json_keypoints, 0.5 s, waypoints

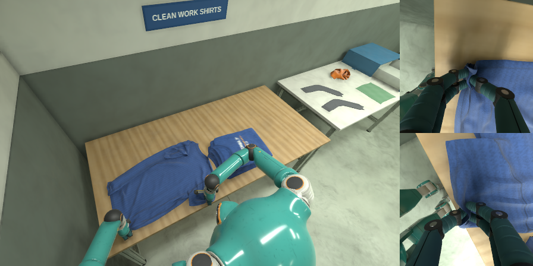R 307 -19 27, 3 -1 -100, 89 -46 3, 0, tips 0 -7 146, 12 7 147, -12 7 147. L 407 420 19, 0 0 -100, 100 -4 0, 0, tips 0 13 145, 12 -3 145, -12 -2 146. Base. Camera 25 292 1099, 51 -40 -76, -58 -81 4
{"right": {"points": [303.0, -18.4, 146.7, 297.7, -14.7, 26.4, 315.4, -24.0, 27.0], "thumb": [0.0, -6.6, 145.8], "index": [11.5, 6.8, 146.6], "middle": [-11.5, 7.3, 146.7]}, "left": {"points": [406.2, 420.6, 138.6, 416.8, 419.9, 18.6, 396.8, 420.8, 18.5], "thumb": [0.0, 13.4, 145.0], "index": [11.5, -3.2, 145.5], "middle": [-11.5, -2.2, 146.0]}, "base": [0.0, 0.0, 0.000]}

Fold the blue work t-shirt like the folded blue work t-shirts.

{"right": {"points": [299.0, -14.0, 204.8, 311.5, -13.1, 85.0, 329.5, -21.0, 88.5], "thumb": [0.0, 22.8, 126.7], "index": [11.5, -15.4, 134.6], "middle": [-11.5, -16.2, 134.2]}, "left": {"points": [411.7, 421.4, 163.6, 423.8, 421.1, 43.8, 403.8, 421.9, 43.4], "thumb": [0.0, -13.7, 130.3], "index": [11.5, 15.4, 134.9], "middle": [-11.5, 18.8, 134.3]}, "base": [0.8, 0.1, 0.000]}
